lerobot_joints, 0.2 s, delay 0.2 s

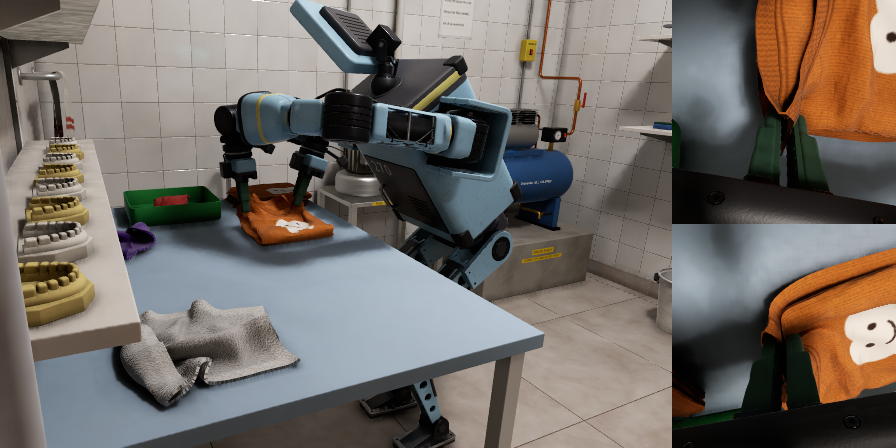R joints 126 12 -86 123 73 -99 109, 411 11 817, 34 2 -94, 0 100 2, 6. L joints 136 10 -100 78 -75 89 -114, 552 22 815, -8 4 -100, 1 100 4, 7. Torso joints 257. Base. Camera 903 1183 1129, -44 -85 -28, -89 45 3
{"right_j1.pos": 125.8, "right_j2.pos": 11.8, "right_j3.pos": -86.2, "right_j4.pos": 122.6, "right_j5.pos": 72.5, "right_j6.pos": -98.8, "right_j7.pos": 108.8, "right_grip.pos": 6, "left_j1.pos": 136.0, "left_j2.pos": 10.3, "left_j3.pos": -99.6, "left_j4.pos": 77.6, "left_j5.pos": -75.3, "left_j6.pos": 88.6, "left_j7.pos": -114.4, "left_grip.pos": 6, "t1.pos": 257.0, "forward.pos": 0.0, "left.pos": 0.0, "turn_left.pos": 0.0}

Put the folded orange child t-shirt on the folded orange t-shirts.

{"right_j1.pos": 129.0, "right_j2.pos": 10.4, "right_j3.pos": -86.6, "right_j4.pos": 121.1, "right_j5.pos": 76.0, "right_j6.pos": -99.4, "right_j7.pos": 109.5, "right_grip.pos": 6, "left_j1.pos": 137.0, "left_j2.pos": 11.4, "left_j3.pos": -99.1, "left_j4.pos": 78.2, "left_j5.pos": -73.9, "left_j6.pos": 88.0, "left_j7.pos": -114.9, "left_grip.pos": 6, "t1.pos": 257.6, "forward.pos": 0.0, "left.pos": 0.1, "turn_left.pos": 0.0}
